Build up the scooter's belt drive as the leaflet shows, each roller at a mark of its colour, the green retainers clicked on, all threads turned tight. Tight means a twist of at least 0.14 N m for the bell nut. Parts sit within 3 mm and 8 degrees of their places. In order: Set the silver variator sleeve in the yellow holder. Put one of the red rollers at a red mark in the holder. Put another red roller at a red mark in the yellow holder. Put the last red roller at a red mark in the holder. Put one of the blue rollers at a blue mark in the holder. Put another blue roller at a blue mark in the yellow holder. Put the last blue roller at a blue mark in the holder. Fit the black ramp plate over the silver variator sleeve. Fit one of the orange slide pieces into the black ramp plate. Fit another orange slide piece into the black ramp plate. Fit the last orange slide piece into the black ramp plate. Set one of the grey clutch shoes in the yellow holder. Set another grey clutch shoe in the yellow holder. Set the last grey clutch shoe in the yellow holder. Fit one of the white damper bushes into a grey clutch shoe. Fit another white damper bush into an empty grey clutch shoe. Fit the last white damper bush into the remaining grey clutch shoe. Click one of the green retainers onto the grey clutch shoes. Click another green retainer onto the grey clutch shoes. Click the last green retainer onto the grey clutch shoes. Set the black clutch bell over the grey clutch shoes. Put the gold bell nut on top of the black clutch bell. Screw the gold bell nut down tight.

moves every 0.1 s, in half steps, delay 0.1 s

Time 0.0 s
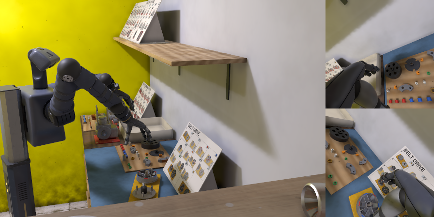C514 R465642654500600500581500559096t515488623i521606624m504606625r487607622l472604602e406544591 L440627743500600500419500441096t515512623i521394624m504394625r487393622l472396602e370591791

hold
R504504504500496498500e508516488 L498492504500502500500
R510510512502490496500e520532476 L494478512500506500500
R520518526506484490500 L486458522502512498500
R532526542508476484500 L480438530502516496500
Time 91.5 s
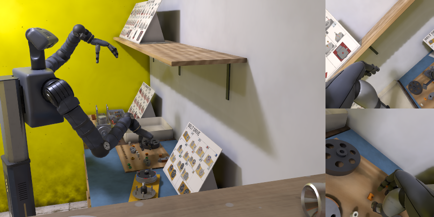C514 R472682729500600500597500523015t515525625i515568625m506543574r490540566l479539560e421649648 L416553760523597510404524487096t515512623i521394624m504394625r487393622l472396602e337552807

hold
R500516506500502500500
R500532510
R498534508500502500500
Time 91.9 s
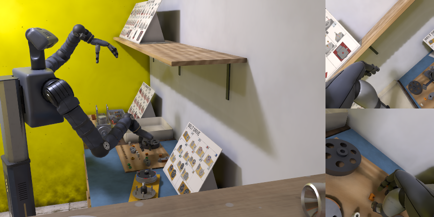C514 R472685730500600500597500522015t515525625i515568625m506543574r490540566l479539560e420650649 L416553761523597510404524487096t515512623i521394624m504394625r487393622l472396602e337552807

R498526504
R498516502
hold
hold
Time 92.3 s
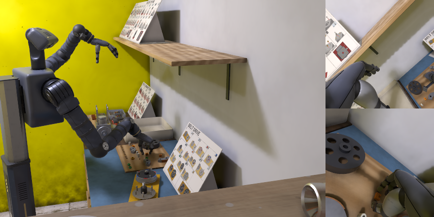C514 R472689730500600500598500522015t515525625i515568625m506543574r490540566l479539560e419650650 L416553761523597510404524487096t515512623i521394624m504394625r487393622l472396602e337552807

Rt500505500i500497500
Rt500506500i500496500
Rt500506500i500496500
Rt500505500i500496500
Rt500505500i500496500
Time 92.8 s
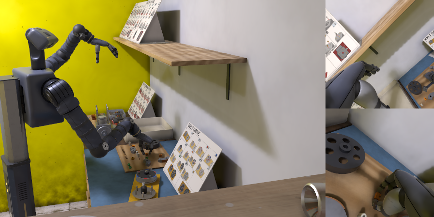C514 R472689731500600500598500522008t515531625i516564625m506543574r490540566l479539560e419650650 L416553761523597510404524487096t515512623i521394624m504394625r487393622l472396602e337552807

Rt500505500i500495500
Rt500503500i500497500
Rt500504499i500496499m500500499l500500499
Rt500507497i501493497m500500497r500500497l501500497
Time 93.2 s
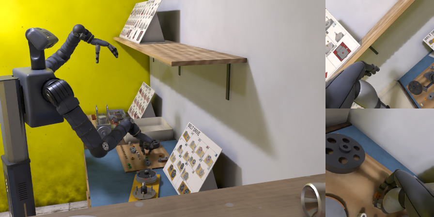C514 R472689730500600500598500522004t515534625i515562626m506543574r490540566l479539560e419650650 L416553761523597510404524487096t515512623i521394624m504394625r487393622l472396602e337552807

hold
Rt501509498i502491498m500500497r500500497
Rt501509498i501492498m500500497r500500497l500500498
Rm500500497l500500498
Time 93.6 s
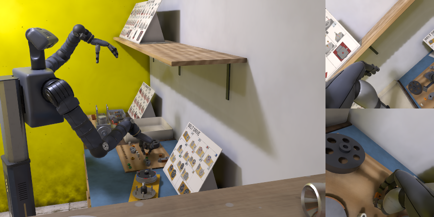C514 R472689730500600500598500522003t515534624i516561625m506544571r491540563l479539557e419650650 L416553761523597510404524487096t515512623i521394624m504394625r487393622l472396602e337552807

R500496500m500500497r500500497l500500498
R500478498m500500497l500501498
R502456492e516492494
R508438470m500500497r499501498l500501498e522488476
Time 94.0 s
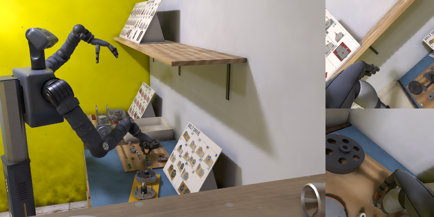C514 R472686730500600500598500522003t515534625i515561625m506544567r491540560l479540554e420650649 L416553761523597510404524487096t515512623i521394624m504394625r487393622l472396602e337552807

R511432444
R513448416500500502500
R517470398m500501499r500502499l500501499
R517486388500496502500
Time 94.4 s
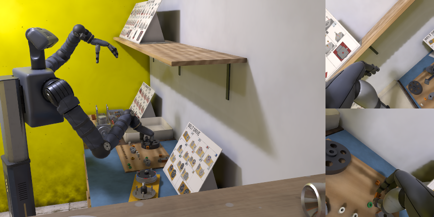C514 R475673716500600500598500522003t515534625i515561625m507544565r490541558l478541552e423648635 L416553761523597510404524487096t515512623i521394624m504394625r487393622l472396602e337552807

R515492388500494500500
R511492388498492500500
R507490388498488500500e489460382
R503484388498484500500
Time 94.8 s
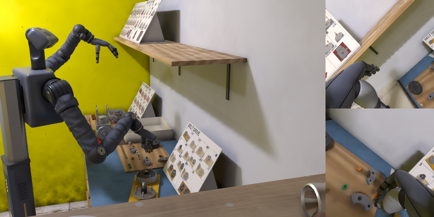C514 R478671691500600500596500527003t515534625i515561625m507545564r490543557l478542552e420642610 L416553761523597510404524487096t515512623i521394624m504394625r487393622l472396602e337552807

R499480388498484500500
R497480388498484500500
R499480388498484498500
R501484390496488498500
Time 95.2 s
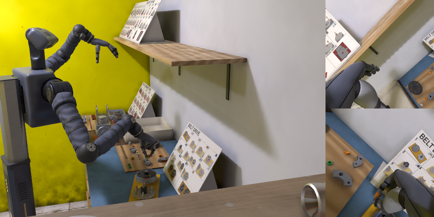C514 R478667666501600498592500539003t515534625i515561625m507545564r490543557l478542552e414626585 L416553760523597510404524487096t515512623i521394624m504394625r487393622l472396602e337552807

R503492392496492498500
R507508402496496498500
R507524416496498498500
R505536444496500500500
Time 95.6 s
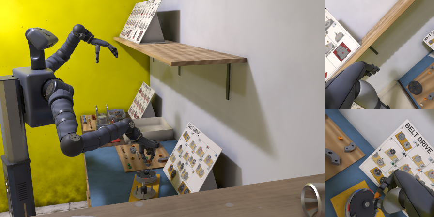C514 R480667644503600496590499544003t515534625i515561625m507545564r490543557l478542552e403616573 L415553760523597510404524487096t515512623i521394624m504394625r487393622l472396602e337552807

R502538472
R502528490
R500518498
R500510500
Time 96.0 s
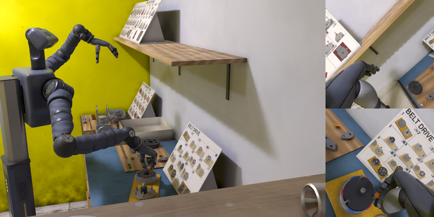C514 R480674638503600495590500544003t515534625i515561625m507545564r490543557l478542552e401618573 L416553761523597510404524487096t515512623i521394624m504394625r487393622l472396602e337552807

R498506500
R498504500
R500502500
hold
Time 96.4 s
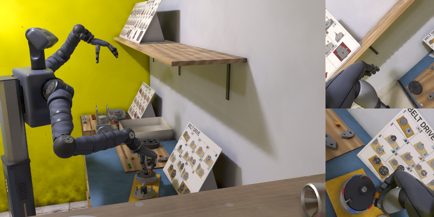C514 R480675638503600495590500544003t515534625i515561625m507545564r490543557l478542552e401618573 L416553761523597510404524487096t515512623i521394624m504394625r487393622l472396602e337552807

hold
R500500500502500500500
R500500500504498500500
R500502500504498500500
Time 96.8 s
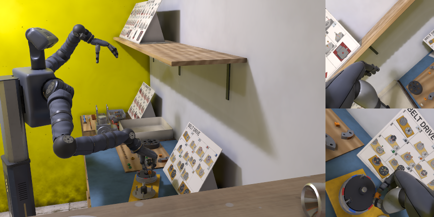C514 R480675638503600496590499544003t515534625i515561625m507545564r490543557l478542552e400618573 L416553761523597510404524487096t515512623i521394624m504394625r487393622l472396602e337552807

R502502500504498502500
R502502502504498502500
R502504502504498500500
R500508500
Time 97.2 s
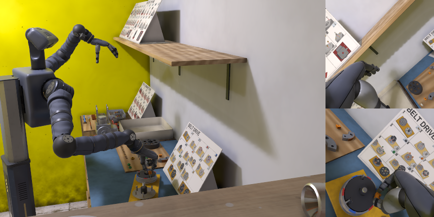C514 R481676639502600499589499546003t515534625i515561625m507545564r490543557l478542552e401618573 L416553761523597510404524487096t515512623i521394624m504394625r487393622l472396602e337552807

R498510498
R500512500
R500512500
R500510500
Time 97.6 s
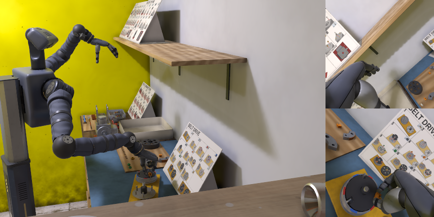C514 R481678638502600500589498546003t515534625i515561625m507545564r490543557l478542552e400619573 L416553761523597510404524487096t515512623i521394624m504394625r487393622l472396602e337552807

R500510500
hold
hold
hold
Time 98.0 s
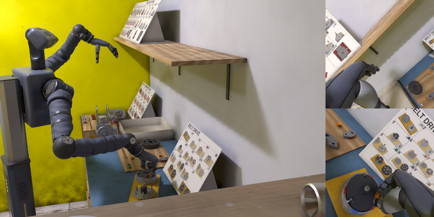C514 R481679639502600500589498546003t515534625i515561625m507545564r490543557l478542552e400619573 L415552761523597510404524487096t515512623i521394624m504394625r487393622l472396602e337552807

hold
Rt501504499i500496499
Rt500501500i500500501
Rt500498500i500502500
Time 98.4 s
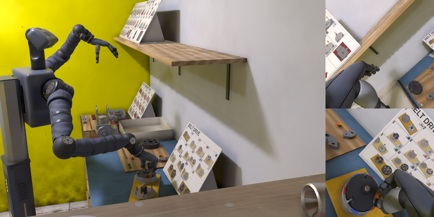C514 R481679639502600500589498546004t515534625i515562626m507545564r490543557l478542552e400619573 L415553761523597510404524487096t515512623i521394624m504394625r487393622l472396602e337552807

Rt500497500i500502500
Rt500496500i500503499
Rt500494500i500505500m500500502r500500502l500500501
Rt500494500i499502500m500498504r500498504l501498503
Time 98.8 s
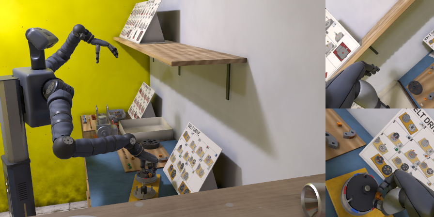C514 R481680638502600500589499546010t515530625i515565625m507545564r490543558l478542552e400619573 L416553761523597510404524487096t515512623i521394624m504394625r487393622l472396602e337552807

Rt500495500m500499503r500499504l500499503
Rm500498505r500501504l501498503
Rm500498504r500501503l501498503
R500490500i500502500m500499504r500500502l501499503
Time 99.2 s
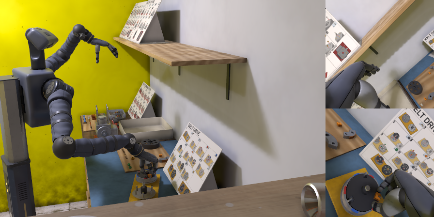C514 R481680638502600500589498546013t515526625i515566626m507542570r490542563l479539556e400619573 L416553761523597510404524487096t515512623i521394624m504394625r487393622l472396602e337552807

R500470500t500499500r500500502l500500502
R504454514500502500500m500501502r500499501
R512448540502506500500r500499501l500500502
R523460568500510500500r500499501
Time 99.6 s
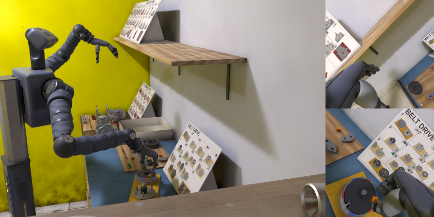C514 R482671642502600500590498544015t515525625i515569626m507542572r490541565l479539558e403618574 L415552760523597510404524487096t515512623i521394624m504394625r487393622l472396602e337552807

R525486592500514502500m499501501
R527502604500518502500r500499501
R523506608500520500500m500501501
R521502610500518500500m500501501
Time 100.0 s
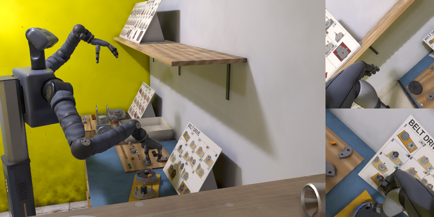C514 R487670664501600499595499532016t515525625i515569626m506543573r490540566l479539560e418628589 L416553761523597510404524487096t515512623i521394624m504394625r487393622l472396602e337552807

R519502612500516500500
R517502612500516500500
R515504612500516500500
R513506612500514500500
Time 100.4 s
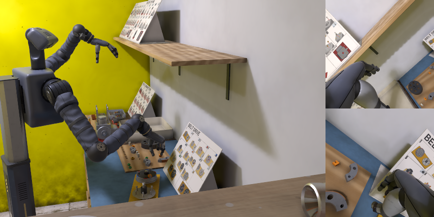C514 R491671688500600499598500520016t515525625i515569626m506544574r490540566l479539560e427640615 L416553761523597510404524487096t515512623i521394624m504394625r487393622l472396602e337552807

R511508612500512500500
R509510606500510500500
R507516598502506498500
R503524582
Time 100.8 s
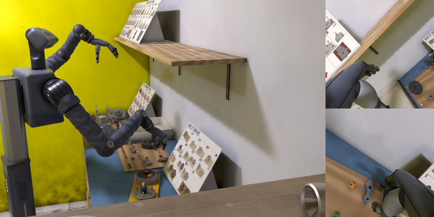C514 R492674712500600499599501512016t515525625i515569626m506544574r490540566l479539560e430643639 L416553761523597510404524487096t515512623i521394624m504394625r487393622l472396602e337552807

R501532562502502498500
R500534538
R500530518
R500520506
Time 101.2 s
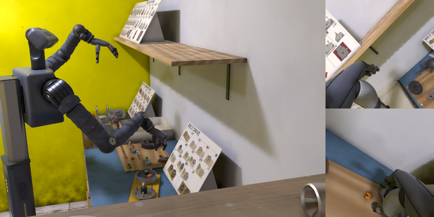C514 R493680721500600500599500512016t515525625i515569626m506544574r490540566l479539560e429644648 L416553761523597510404524487096t515512623i521394624m504394625r487393622l472396602e337552807

hold
hold
hold
R500518504
R500534510500502502500
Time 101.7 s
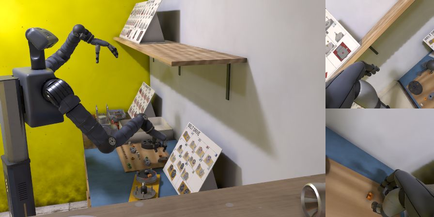C514 R493682722501600500599499512016t515525625i515569626m506544574r490540566l479539560e428644649 L416553761523597510404524487096t515512623i521394624m504394625r487393622l472396602e337552807

R500536508
R500526504
R500514500
hold
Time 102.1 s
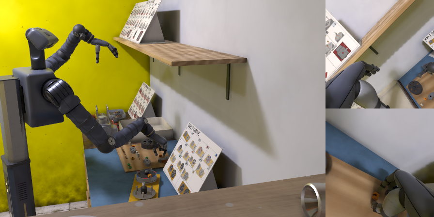C514 R493689723499600500599501511016t515525625i515569626m506544574r490540566l479539560e427645650 L416553761523597510404524487096t515512623i521394624m504394625r487393622l472396602e337552807

hold
Rt500505500i500494500
R500500500t500506500i500493500
Rt500506500i500493500
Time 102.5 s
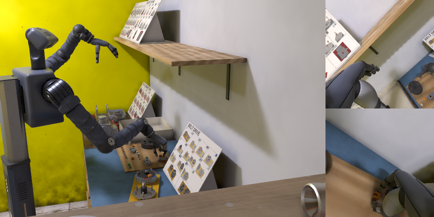C514 R493689723500600500599500511011t515528625i515565626m506544574r490540566l479539560e427645650 L416553761523597510404524487096t515512623i521394624m504394625r487393622l472396602e337552807

Rt500505500i501493500
Rt500505500i501493500
Rt500505500
Rt501504499i501494498l500500499
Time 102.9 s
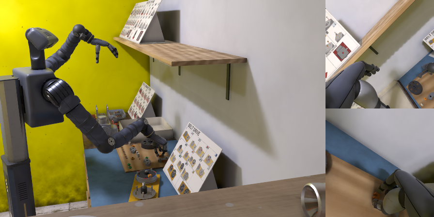C514 R493689723500600500599500511005t515532625i516560627m506544574r490540566l479539560e427645650 L416553761523597510404524487096t515512623i521394624m504394625r487393622l472396602e337552807

Rt501508497i501491496m500500497r500500497l500500498
Rl501500497
Rt501511497i501490497m500500497r500500497
Rm500500497r500500497l501501497
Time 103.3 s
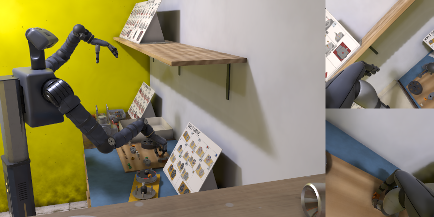C514 R493689723500600500599500511004t515532625i516558626m506544571r490540563l479539557e427645650 L416553761523597510404524487096t515512623i521394624m504394625r487393622l472396602e337552807

hold
Rm500500497r500500497l500500498
R500496500m500500497l500500498
R500478498
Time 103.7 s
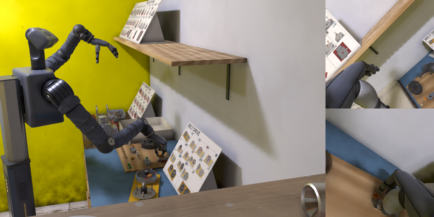C514 R493689723500600500599501511004t515532625i516558626m506544568r491540560l479539554e427645650 L416553761523597510404524487096t515512623i521394624m504394625r487393622l472396602e337552807

R500456492500498500500m500500497r500501498l500501499
R496440470500484502500
R491436444500470504500e521486420
R485458416500456506500r499501499l500501499
